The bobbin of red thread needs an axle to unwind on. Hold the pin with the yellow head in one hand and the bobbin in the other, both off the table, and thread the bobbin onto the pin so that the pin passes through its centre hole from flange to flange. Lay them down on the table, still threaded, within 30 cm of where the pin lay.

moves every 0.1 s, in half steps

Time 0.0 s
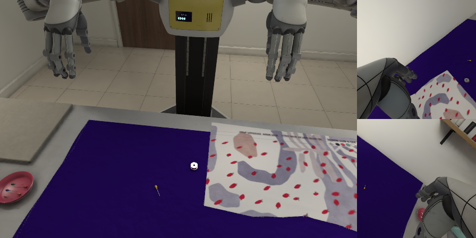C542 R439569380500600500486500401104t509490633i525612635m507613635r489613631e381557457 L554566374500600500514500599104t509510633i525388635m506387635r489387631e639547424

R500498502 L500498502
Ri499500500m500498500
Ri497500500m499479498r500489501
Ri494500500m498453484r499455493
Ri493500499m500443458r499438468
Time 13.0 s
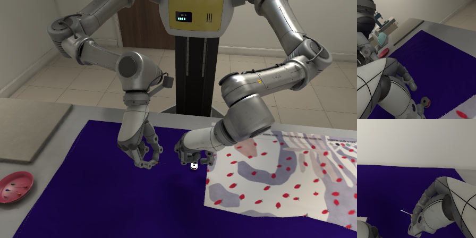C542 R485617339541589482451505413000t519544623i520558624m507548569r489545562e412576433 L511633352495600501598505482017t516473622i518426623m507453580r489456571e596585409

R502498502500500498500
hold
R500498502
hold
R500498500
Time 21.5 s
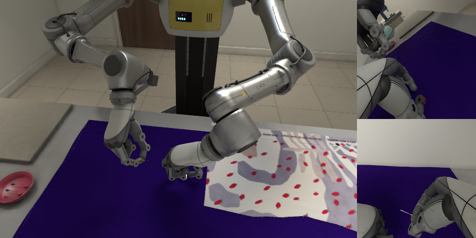C542 R477617340542589482451506413000t519544623i520558624m507548569r489545562e406576437 L503638343495600501599505489017t516473622i518426623m507453580r489456571e583585407

L502510502
L502504502
hold
hold
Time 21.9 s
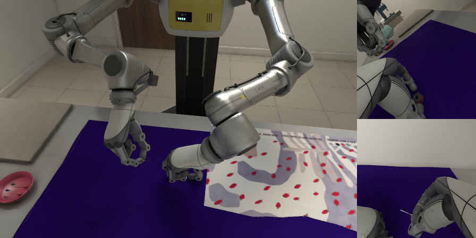C542 R477617340542589482451506413000t519544623i520558624m507548569r489545562e406576437 L503640343495600501599505489017t516473622i518426623m507453580r489456571e583585407

hold
Lt500497500i500503500
Lt501495500i501505500
hold
Lt501496500i501505500
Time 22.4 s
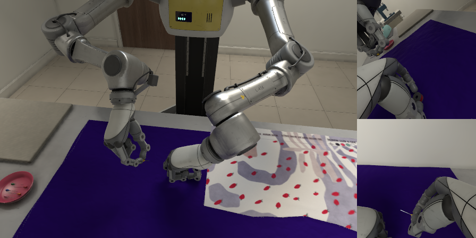C542 R477617340542589482451506413000t519544623i520558624m507548569r489545562e406576437 L503640343495600501599505490010t517468622i518431623m507453580r489456571e583585407

Lt501496500i500505500
Lt501496500i500505500
Lt500499499i500501499
Lt500497499i501503498m500500497r500500497
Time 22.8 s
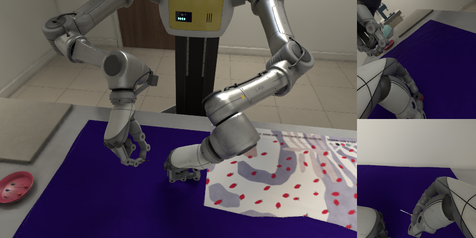C542 R477617340542589482451506413000t519544623i520558624m507548569r489545562e406576437 L503640343495600501599505490007t517466622i518433624m507453580r489456571e583585407

Lt500497499
Lt500496499i500504499m500500496r500500497
Lt500496499m500500497r500500497
Lt500496499m500500497r500500497
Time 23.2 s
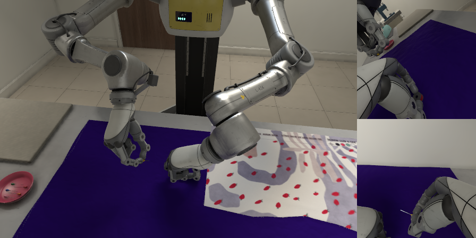C542 R477617340542589482451506413000t519544623i520558624m507548569r489545562e406576437 L503640343495600501599505490007t517466622i518433624m507453575r489456567e583585407

Lt500496499m500500497r500499497
hold
Lt500497499m500499498r500499498
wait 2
L500492502
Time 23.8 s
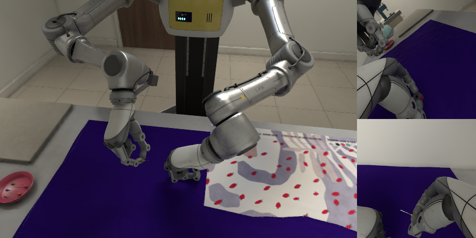C542 R477617340542589482451506413000t519544623i520558624m507548569r489545562e406576437 L503640343495600501599505490007t517466622i518433624m507452572r489455563e583585407

L500484502
L500472502
L502466500500498502500
L502466498506496508500
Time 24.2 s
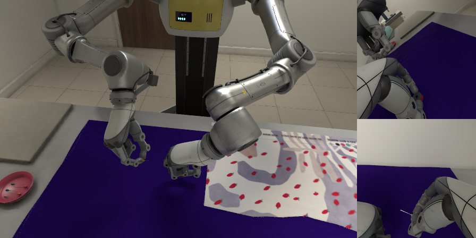C542 R477617340542589482451506413000t519544623i520558624m507548569r489545562e406576437 L503635343494600501599506490007t517466622i518433624m507452572r489455563e584584406

L502472498512492516500
L502474496518490524500
L504472492520488528500
L502468492522486528500
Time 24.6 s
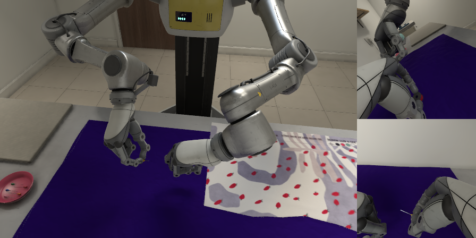C542 R477617340542589482451506413000t519544623i520558624m507548569r489545562e406576437 L503629342479597511598522498007t517466622i518433624m507452572r489455563e585584407

L500468492522486528500
L498470490522486528500
L498472490522486528500
L498472490522486528500
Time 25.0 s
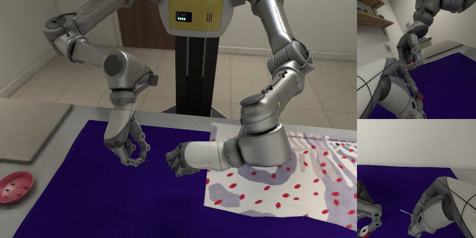C542 R477617340542589482451506413000t519544623i520558624m507548569r489545562e406576437 L501623340458588523591540513007t517466622i518433624m507452572r489455563e584585407

L498474490520486530500
L496474490520486530500t500497499
L494474488522486528500t500497499
L490474488522486528500t499497499
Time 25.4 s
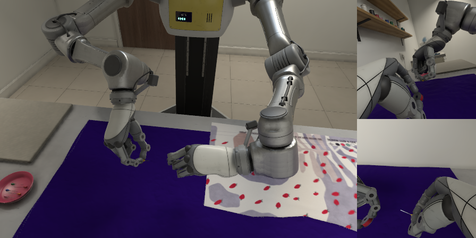C542 R477617340542589482451506413000t519544623i520558624m507548569r489545562e406576437 L500617337438573530579555529007t517466622i518433624m507452572r489455563e581587407

L488476492522486528500t499497499
Rt502506497r500501500 L486480492522486528500t499497499e478502502
L484482494520486528500t499497499e478502498
L482486496518488526500t499496499e474508504
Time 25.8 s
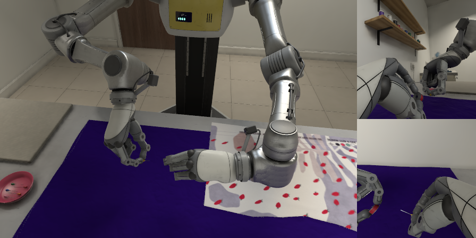C542 R477617340542589482451506413000t519544622i520558624m507548569r489546562e406576437 L496612334422554533563563545007t517466622i518433624m507452572r489455563e578589408

L482490500516488522500t499496499e476516504
L478496504514492518500t499497499
L478498506508494512500t499497500
L478502510504496506500t499497500
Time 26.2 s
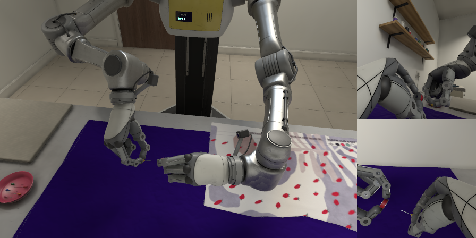C542 R477617340542589482451506413000t519544622i520558624m507548569r489546562e406576437 L491611333414540533551566555007t517466622i518433624m507452572r489455563e575592409

L482502512t499496499
L490500510t499496499i501504498
Lt499496499
Lt499496499
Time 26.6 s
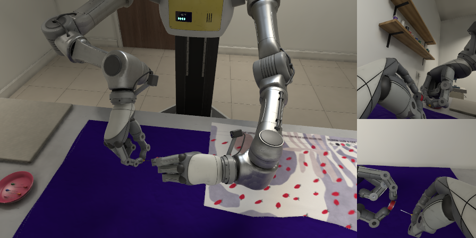C542 R477617340542589482451506413000t519544622i520558624m507548569r489546562e406576437 L488612334414539532550566556007t517466622i519434623m507452572r489455563e574594410

Lt499496499
Lt499495499
Lt499495499
L502496506t499496499
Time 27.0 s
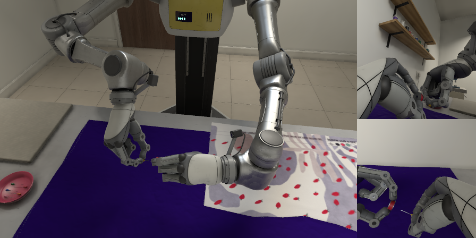C542 R477617340542589482451506413000t519544622i520558624m507548569r489546562e406576437 L488612334414539532550566556007t517466622i519434623m507452572r489455563e574594410

L502496508t499496499
Lt499496499
Lt499496499
Lt499495499
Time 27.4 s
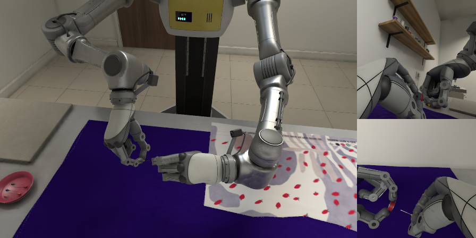C542 R477617340542589482451506413000t519544622i520558624m507548569r489546562e406576437 L488612335414539532551566556007t517466622i519434623m507452572r489455563e575595411

Lt499495498i500503499
Lt499495498
L498498506t499496498
L494502508t499496499
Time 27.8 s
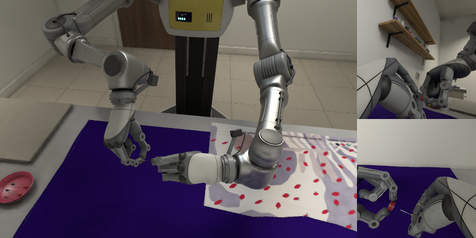C542 R477617340542589482451506413000t519544622i520558624m507548569r489546562e406576437 L488612335414539532550566556007t517466622i518434623m507452572r489455563e575595411

L492504508t499496499i501504499
L492502508t499496499
L492502508t499496499
L490502510t499496499
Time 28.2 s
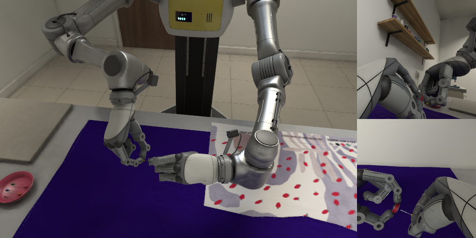C542 R477617340542589482451506413000t519544622i520558624m507548569r489546562e406576437 L486613336414539532550566556007t517466622i519434624m507452572r489455563e573595411

L488502510t499496499
L488502510t499496499
L488504510t499496499
L490504510t499496499
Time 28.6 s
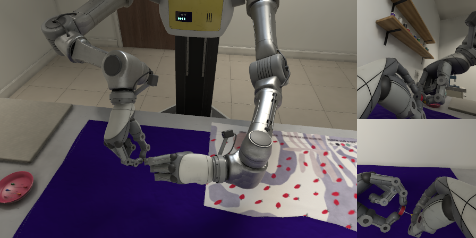C542 R477617340542589482451506413000t519544622i520558624m507548569r489546562e406576437 L483614337414539532550566556007t517466622i519434624m507452572r489455563e572596411

L490502510t499496499
L492502510t499496499
L494502508t499496499
L496500506t499496499
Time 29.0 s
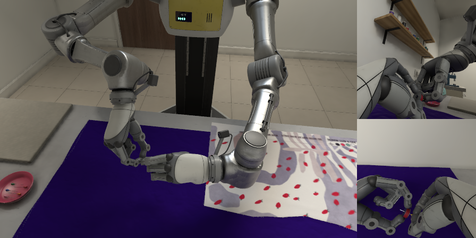C542 R477617340542589482451506413000t519544622i520558624m507548569r489546562e406576437 L481616338414539532550566556007t517466622i519434624m507452572r489455563e570597412

Lt499496499
Lt499496499
L502496506t499496499
Lt499496499
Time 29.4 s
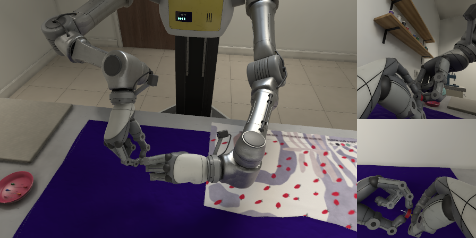C542 R477617340542589482451506413000t519544622i520558624m507548569r489546562e406576437 L481616338414539532551566556007t517466622i519434624m507452572r489455563e570597412

Lt499496499
Lt499498499i500502499
Lt500500499i500501500
Rt502506497i500496498 Lt500501500i500499500
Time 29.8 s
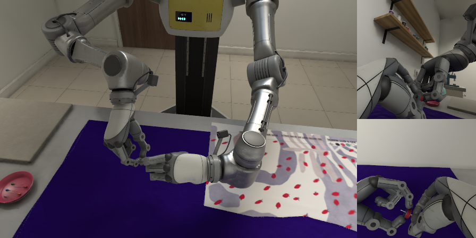C542 R477617340542589482451506413000t519544622i520558624m507548569r489546562e406576437 L481616338414539532550566556008t517467622i519433624m507452572r489455563e570597412

Rt502506497
Rt502506497 Lt500501500i500499499
Rt503506497 Lt500501500i500499500
Rt503506498 Lt499505500i499495500
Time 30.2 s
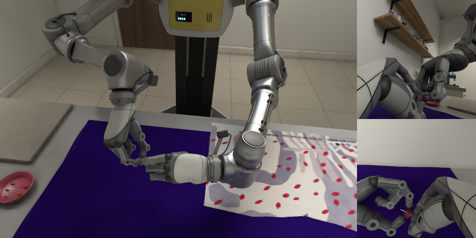C542 R477617340542589482451506413000t519545622i519558624m507548569r489546562e406576437 L481616338414539532550566556010t517469622i519432624m507452572r489455563e570597412

Lt499505500i499494500m500501504r500501504
Lm500501506r500501506
Lt500501500m500500506r500501506
Lm500500504
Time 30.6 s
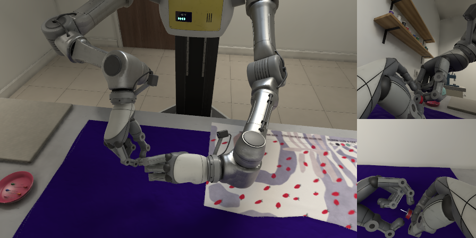C542 R477617340542589482451506413000t519545623i519558624m507548569r489546562e406576437 L481616338414539532550566556017t516473622i518426623m507453578r489456570e570597412

Lr500500502
hold
hold
L506494502m500500501
L514490500
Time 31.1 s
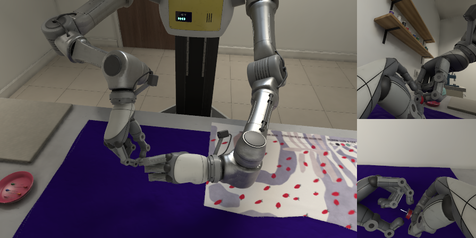C542 R477617340542589482451506413000t519545623i519558624m507548569r489546562e406576437 L481615337414539532550566556017t516473622i518426623m507453580r489456571e570597412

L524486496
L534484496
R502504500500500504500 L546480496
R506514500502500508500 L562478500e544496496
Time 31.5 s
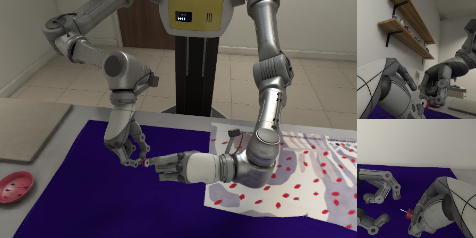C542 R477618340541590482451505413000t519545623i519558624m507548569r489546562e406576437 L489613336414539532550566556017t516473622i518426623m507453580r489456571e575597412

R510528498506500514500 L574476504e558500500
R512542498508502520500 L582476506e562504506
R512552496510502526500 L580480510e556506508
R512556498512502528500 L572482510e548504508
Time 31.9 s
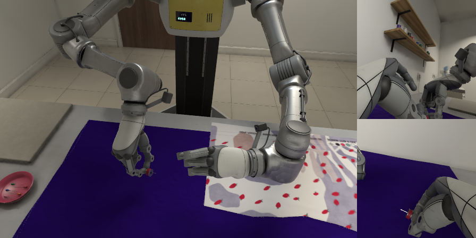C542 R478626339529595487450503414000t519545623i519558624m507548569r489546562e413577433 L503609337414539532550566556017t516473622i518426623m507453580r489456571e590599414

R510552498512502526500 L558486512e538502508
R506542500508502520500 L544490510
R504532500506502516500 L526490508
R500522502504500512500 L512496506
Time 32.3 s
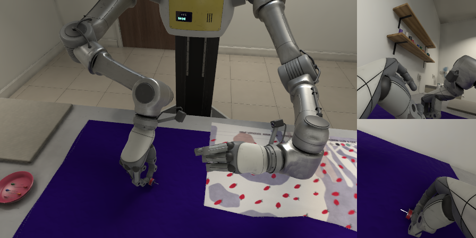C542 R479637339513599494448501414000t519545623i519558624m507548569r489546562e422578428 L513607338414539532550566556017t516473622i518426623m507453580r489456571e598600416

R500512502502500508500
R500508502
R500504502
R500502502
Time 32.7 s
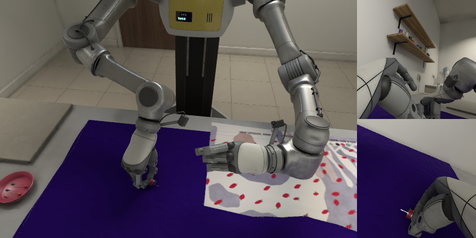C542 R479639339510599494448500414000t519545623i519558624m507548569r489546562e424579428 L514607338414539532550566556017t516473622i518426623m507453580r489456571e598600416

hold
R500498502
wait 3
L498498502
hold
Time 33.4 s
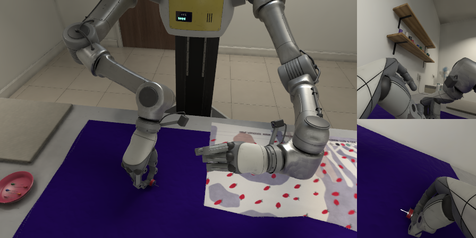C542 R479639339510599494448500415000t519545623i519558624m507548569r489546562e424579428 L513607338414539532550566556017t516473622i518426623m507453580r489456571e597600416

L498498502
hold
hold
hold
